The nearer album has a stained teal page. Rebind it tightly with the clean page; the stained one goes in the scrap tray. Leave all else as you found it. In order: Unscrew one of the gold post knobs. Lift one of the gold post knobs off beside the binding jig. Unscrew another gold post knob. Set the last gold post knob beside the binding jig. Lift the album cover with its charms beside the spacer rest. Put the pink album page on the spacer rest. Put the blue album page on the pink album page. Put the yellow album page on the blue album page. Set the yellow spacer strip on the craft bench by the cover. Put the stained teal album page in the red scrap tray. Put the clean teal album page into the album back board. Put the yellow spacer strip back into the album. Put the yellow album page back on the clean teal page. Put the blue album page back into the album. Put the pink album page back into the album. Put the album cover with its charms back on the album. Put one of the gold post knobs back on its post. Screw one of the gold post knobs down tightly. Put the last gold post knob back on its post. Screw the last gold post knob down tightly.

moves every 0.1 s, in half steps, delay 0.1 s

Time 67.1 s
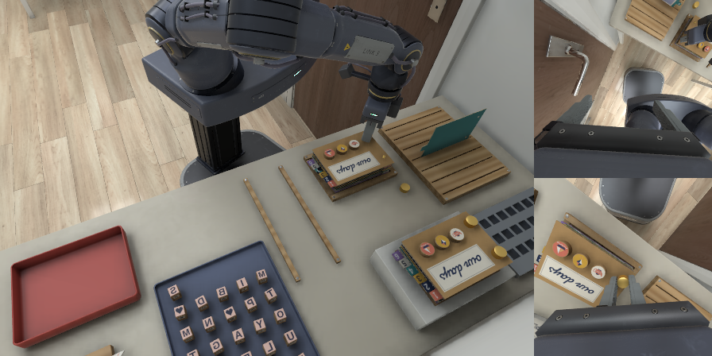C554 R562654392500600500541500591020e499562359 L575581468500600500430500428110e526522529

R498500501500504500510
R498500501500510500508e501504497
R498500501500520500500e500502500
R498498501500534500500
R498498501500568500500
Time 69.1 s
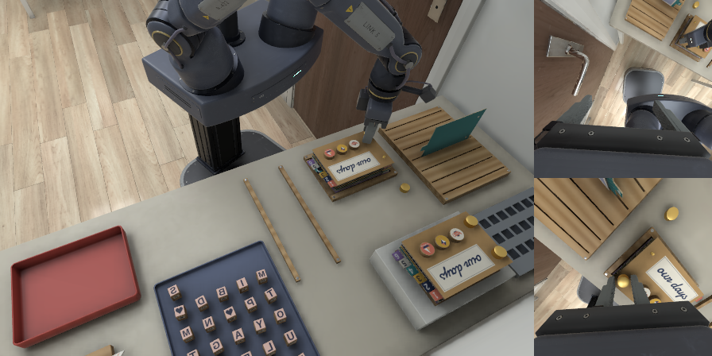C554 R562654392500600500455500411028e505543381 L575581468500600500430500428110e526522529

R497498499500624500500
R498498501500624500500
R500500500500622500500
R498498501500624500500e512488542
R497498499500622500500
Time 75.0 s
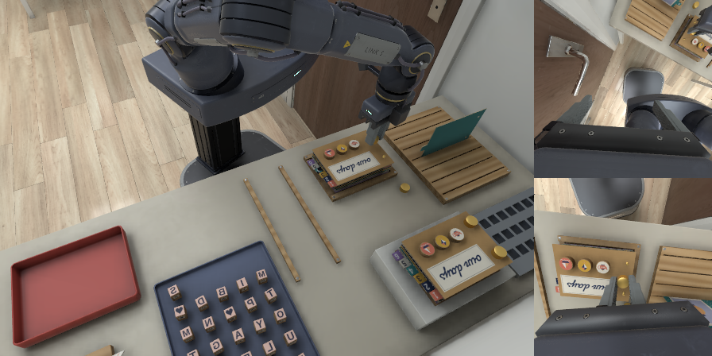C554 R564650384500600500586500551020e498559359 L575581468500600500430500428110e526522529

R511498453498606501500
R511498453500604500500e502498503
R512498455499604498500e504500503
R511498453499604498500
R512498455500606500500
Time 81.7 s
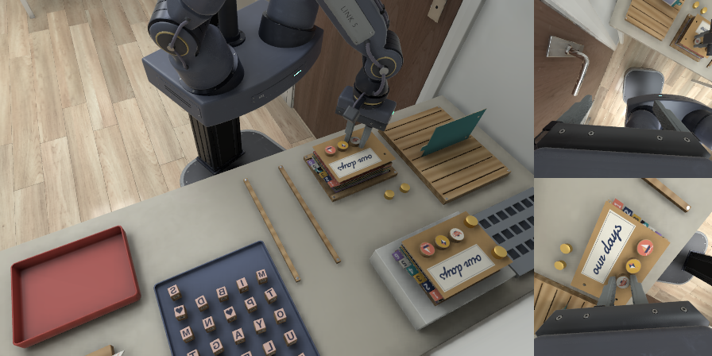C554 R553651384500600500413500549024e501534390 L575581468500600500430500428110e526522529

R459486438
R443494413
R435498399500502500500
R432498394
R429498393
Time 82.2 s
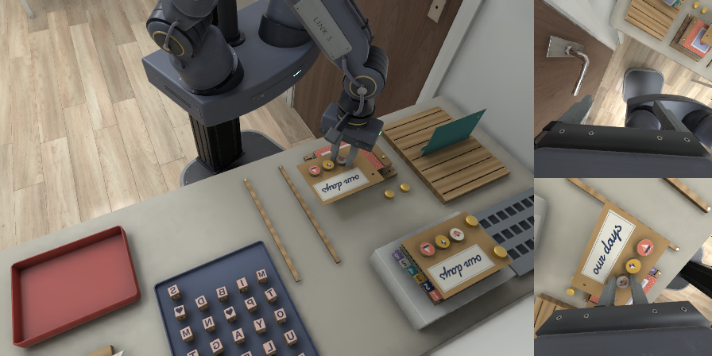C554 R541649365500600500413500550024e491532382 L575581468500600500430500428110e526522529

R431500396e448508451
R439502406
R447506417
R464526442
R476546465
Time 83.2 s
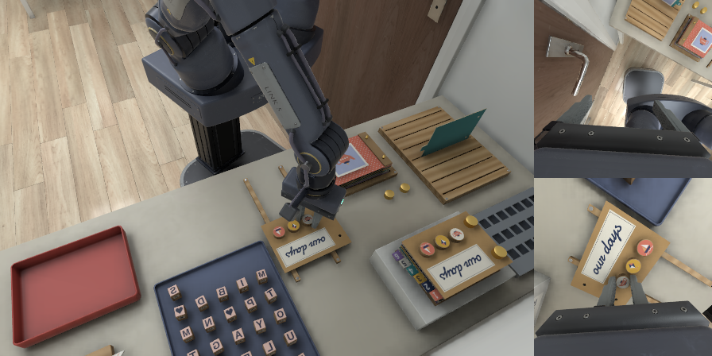C554 R523663338501600500413501550024e483541365 L575581468500600500430500428110e526522529

hold
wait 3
R501500502
R502500503
hold
hold
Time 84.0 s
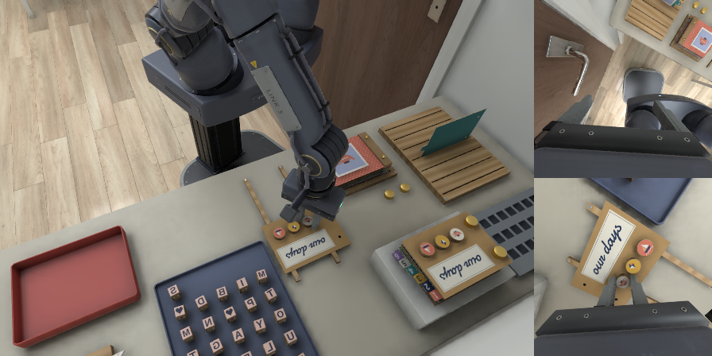C554 R524664338501600500413501550024e484542365 L575581468500600500430500428110e526522529

hold
R498500501500500500540
R498500501500500500540
R498500501500500500540
R498500501500500500540
R498498501499500498540
R498498501499500498540
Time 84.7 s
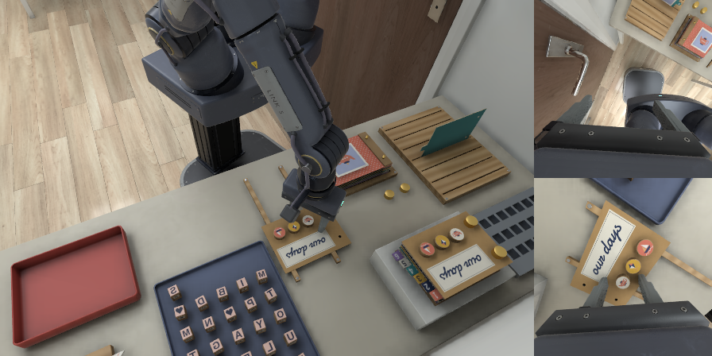C554 R524664338501600500413501550062e484542365 L575581468500600500430500428110e526522529

R498498501500500500529
hold
hold
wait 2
R498494501
R498490501
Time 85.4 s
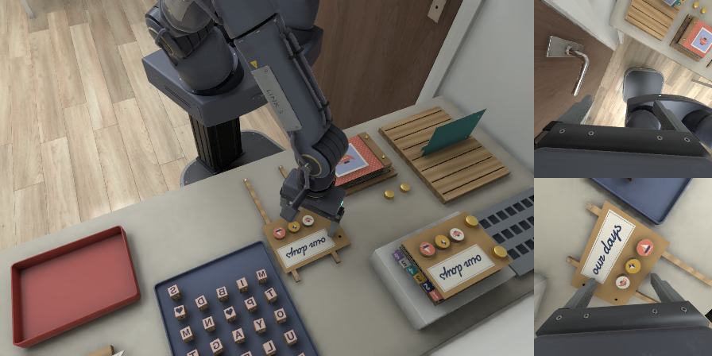C554 R523664338501600500413501550098e484542365 L575581468500600500430500428110e526522529

R498488501
R501474502
R502452503500498500500
R512442518500486500500
R529454544500466500500
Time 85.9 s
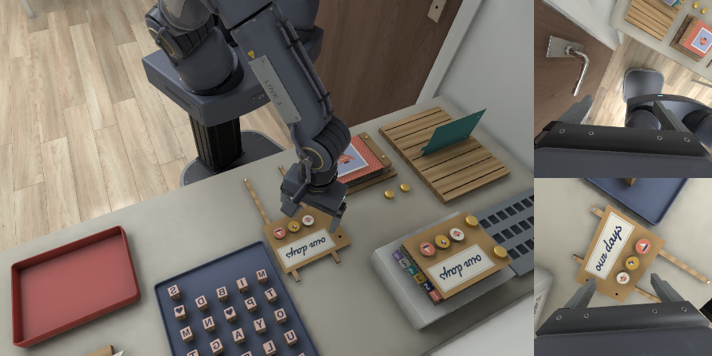C554 R524658338501600500413501549098e482539367 L575581468500600500430500428110e526522529

R551470572500442500500
R571488595500422500500
R579496605500414500500
R576500604501414502500e544512512
R564504590500426500500e542516509
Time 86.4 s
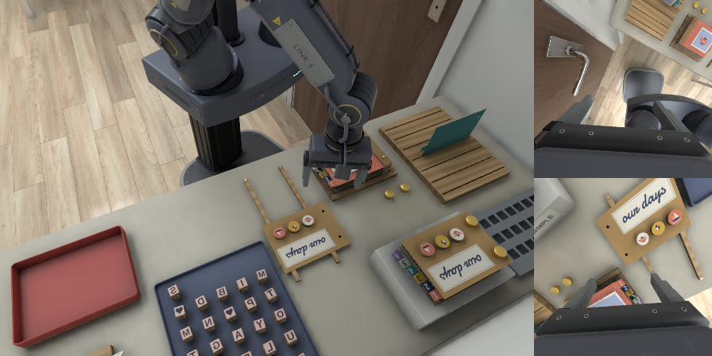C554 R538651356501600500400501498098e486536373 L575581468500600500430500428110e526522529

R547516568500446500500e540520505
R526524538500470500500
R511526517500486500500
R502518503
R498508501
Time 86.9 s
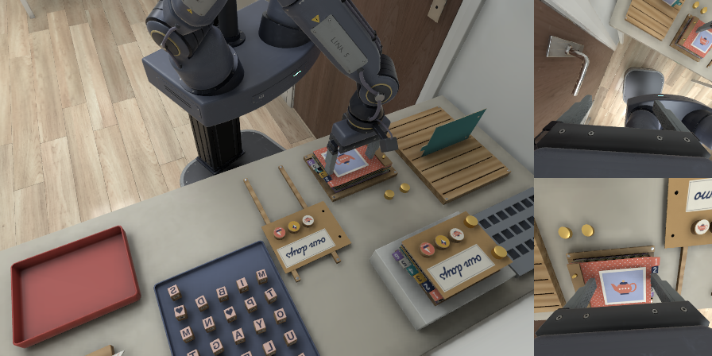C554 R549656371500600500410500457098e495540374 L575581468500600500430500428110e526522529

hold
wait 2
R497498499500500500479
R498498497
hold
hold
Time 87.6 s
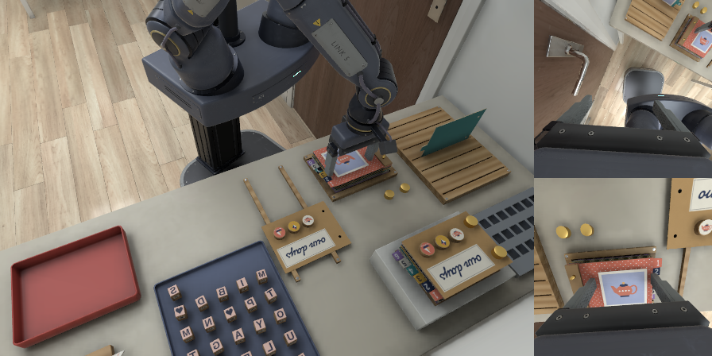C554 R549657371500600500410500457098e495541374 L575581468500600500430500428110e526522529

R498500501
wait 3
R498500501500500500490
R498498501
R498492501
R498484501
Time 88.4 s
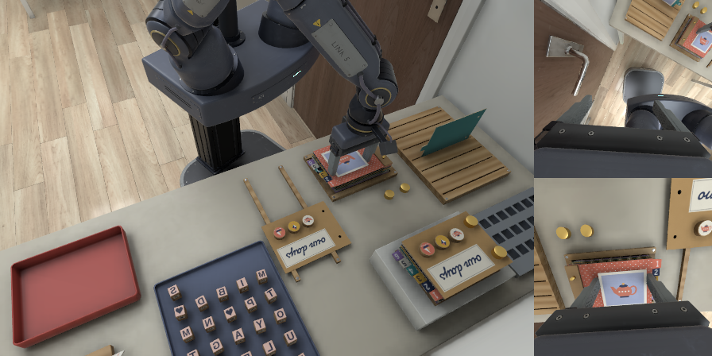C554 R549657371500600500410500457083e495541374 L575581468500600500430500428110e526522529

R498476501
R496472500
R480472493
R459474484
R426484470
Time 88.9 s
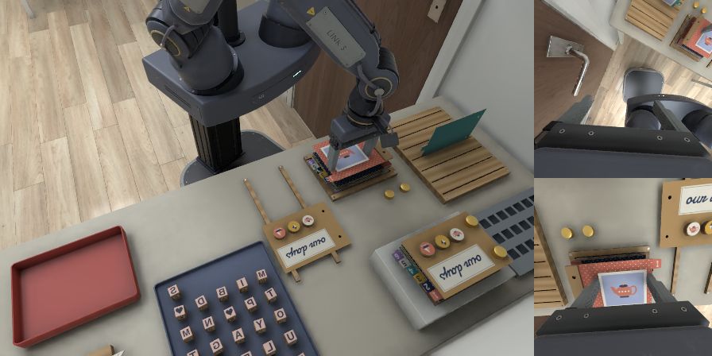C554 R546651370500600500410500457083e492538375 L575581468500600500430500428110e526522529

R400494459
R382500451
R379498451
R385500454
R397504459
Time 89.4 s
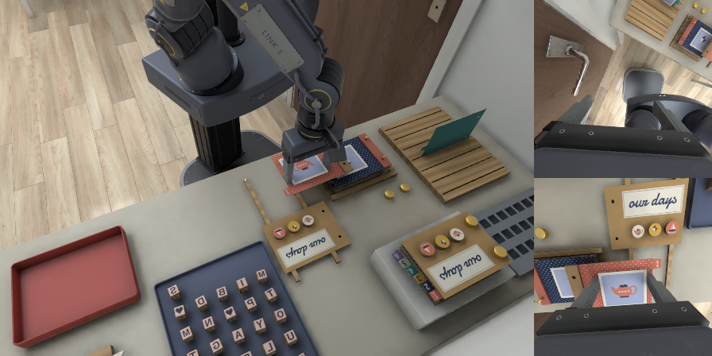C554 R520649359500600500410500457083e473531373 L575581468500600500430500428110e526522529

R424524471
R451544481
R477556492
R493556499
R499544503e525526475
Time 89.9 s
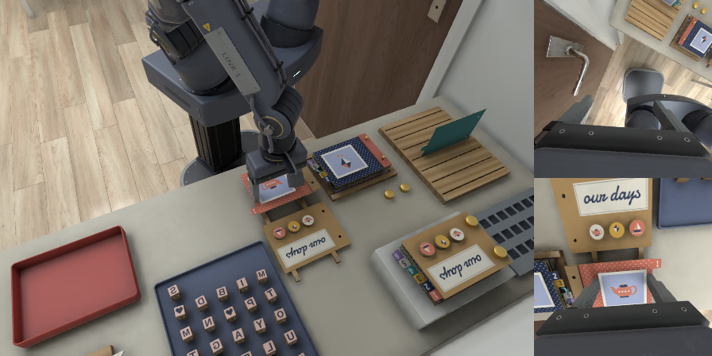C554 R506659353500600500410500457083e467533369 L575581468500600500430500428110e526522529

R501526502
R498512501
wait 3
R498500501500500500515
hold
hold
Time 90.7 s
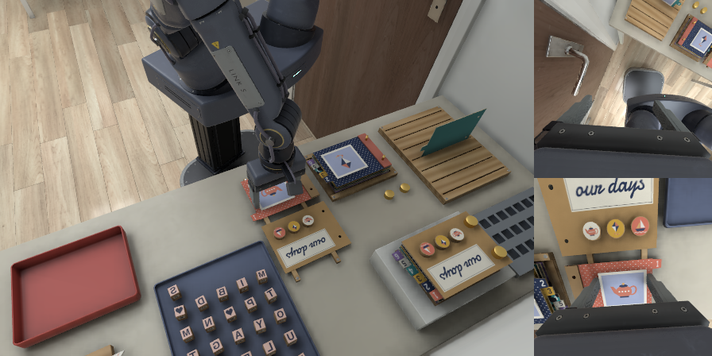C554 R506664353500600500410500457083e471536365 L575581468500600500430500428110e526522529

hold
hold
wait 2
R500496500
R500492500
R498490501
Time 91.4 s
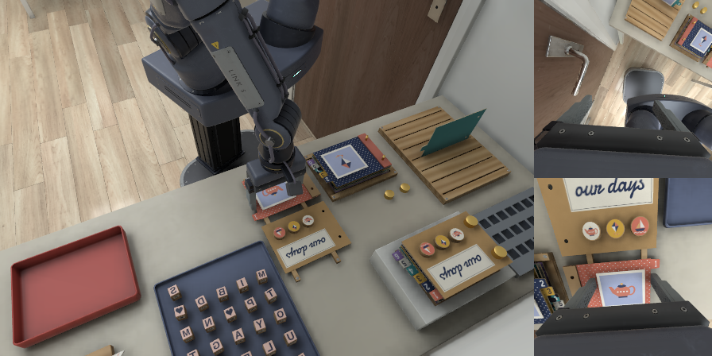C554 R506664353500600500410500457098e471536365 L575581468500600500430500428110e526522529

R499484503
R501466502
R505448504
R522444511
R546456520
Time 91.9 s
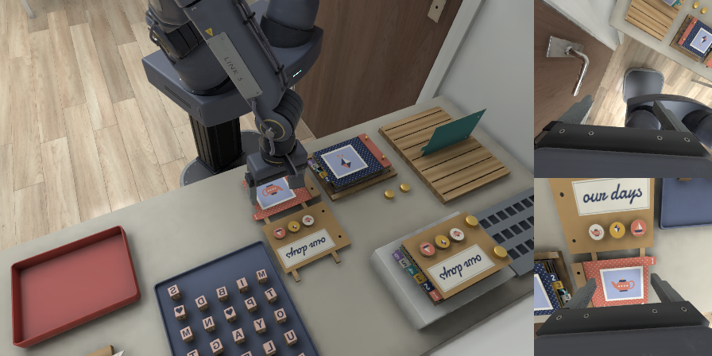C554 R507657353500600500410500457098e467533369 L575581468500600500430500428110e526522529

R580474533
R602490544
R615500551
R616500552
R606500547
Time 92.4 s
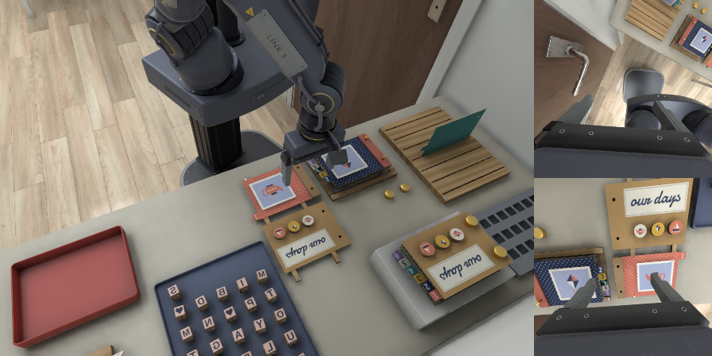C554 R527651362499600500410500457098e478533372 L575581468500600500430500428110e526522529

R594504542
R564518529
R539530517
R516530507
R504522503
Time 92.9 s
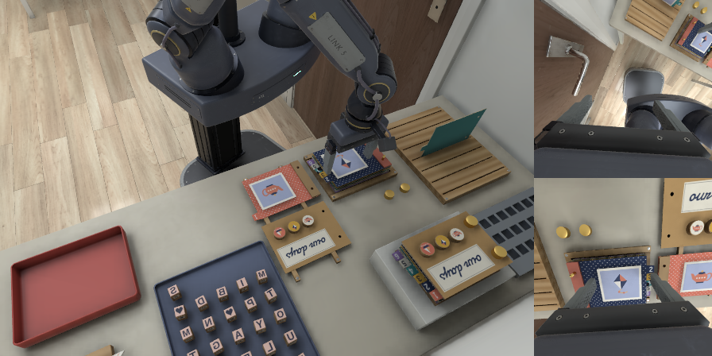C554 R548655371499600500410499457098e494539375 L575581468500600500430500428110e526522529

R497510499
R497504499
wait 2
R498500501500500500479
hold
R499498498
hold
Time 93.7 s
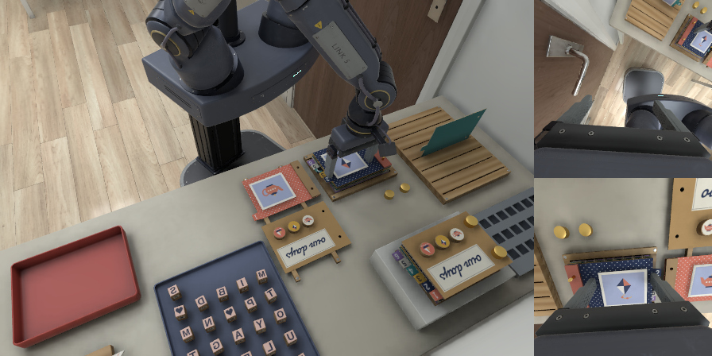C554 R549658371500600500410500457097e496541374 L575581468500600500430500428110e526522529

hold
R498500501
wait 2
R498496501499502498490
R498490501
R498482501500500500500
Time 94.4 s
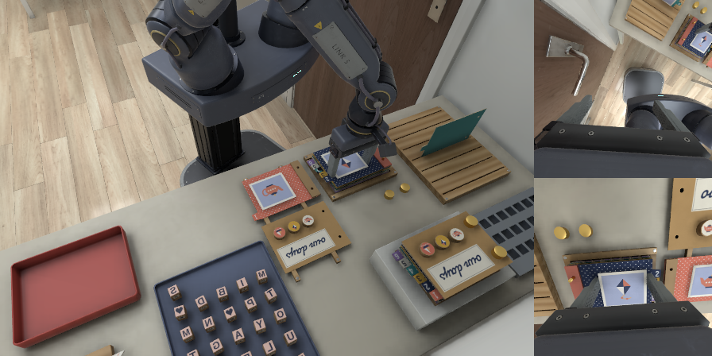C554 R549658371500600500410500457083e496541374 L575581468500600500430500428110e526522529

R498478501
R498474501e484492495
R496470500
R483472494
R462476485
